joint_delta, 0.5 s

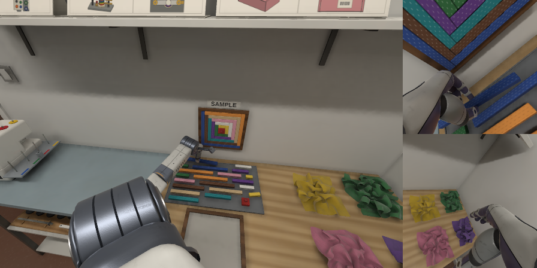R joints 105 10 -74 81 -113 97 -114, 595 35 522, 0 0 -100, 100 0 0, 96, tips 15 -12 123, 21 106 124, 4 106 125, -13 107 122, -28 104 102. L joints 1 38 26 72 21 -54 19, 450 691 55, 3 4 -100, -69 -72 -5, 5, tips 15 -32 124, 16 -61 126, 6 -44 69, -10 -40 61, -21 -39 55. Torso joints 791. Base. Camera 96 75 739, 42 70 -58, 86 -52 0

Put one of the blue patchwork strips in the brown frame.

R500500499499499499500500 L279501543705689523350495t500496499i500504499m500500496r500498498l500499498
